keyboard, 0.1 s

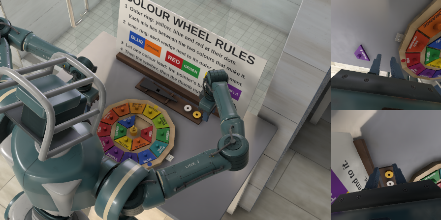R 210 1335 872, 0 100 0, -57 0 -82, 38. L -249 1331 879, -8 99 -11, 83 0 -56, 27. Base. Camera 1401, 3 83 55, 100 -4 0

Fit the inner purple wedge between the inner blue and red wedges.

L> a24 f3 w4 k1 q2 j1
